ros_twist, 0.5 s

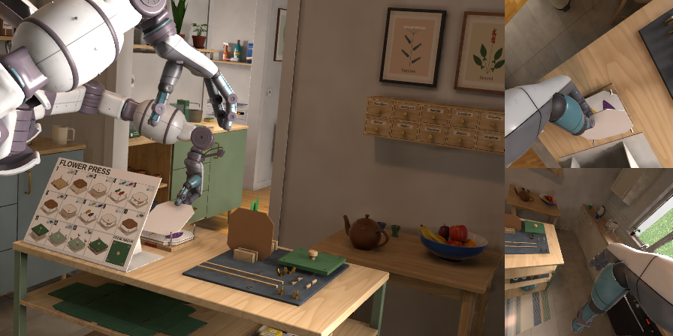R 392 -514 532, 1 -1 -100, 100 0 1, 119, tips 21 -14 152, 30 130 154, 6 130 155. L 604 390 123, -64 -54 -55, -31 -48 82, 0, tips 22 -50 152, 25 -67 155, 9 -56 79. Base. Camera 69 -1783 687, 34 92 -18, 94 -33 8

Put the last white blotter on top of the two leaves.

right_twist: {linear: {x: 0.000, y: 0.000, z: 0.000}, angular: {x: 0.00, y: 0.00, z: 0.00}}
right_gripper: {position: 0.119}
right_thumb: {thumb_x: 0.000, thumb_y: 0.000, thumb_z: 0.000}
right_index: {index_x: 0.000, index_y: 0.000, index_z: 0.000}
right_middle: {middle_x: 0.000, middle_y: 0.000, middle_z: 0.000}
left_twist: {linear: {x: -0.007, y: -0.008, z: -0.029}, angular: {x: 0.04, y: 0.03, z: -0.02}}
left_gripper: {position: 0.000}
left_thumb: {thumb_x: 0.000, thumb_y: 0.000, thumb_z: 0.000}
left_index: {index_x: 0.000, index_y: 0.000, index_z: 0.000}
left_middle: {middle_x: 0.000, middle_y: 0.000, middle_z: 0.000}
cmd_vel: {linear: {x: 0.000, y: 0.000}, angular: {z: 0.000}}
